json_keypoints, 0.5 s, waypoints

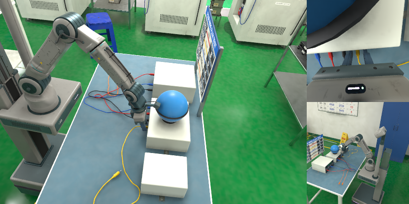R 615 -40 57, 24 2 -97, 9 -100 0, 32. Base. Camera 714 -714 904, -7 71 -71, 98 18 7
{"arm": {"points": [585.6, -42.6, 173.3, 612.2, -14.0, 56.9, 617.0, -65.4, 56.8]}, "base": [0.0, 0.0, 0.000]}

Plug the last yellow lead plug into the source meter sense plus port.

{"arm": {"points": [559.2, -113.4, 209.1, 581.7, -79.1, 93.4, 597.4, -128.3, 93.4]}, "base": [-0.1, 0.0, 0.000]}
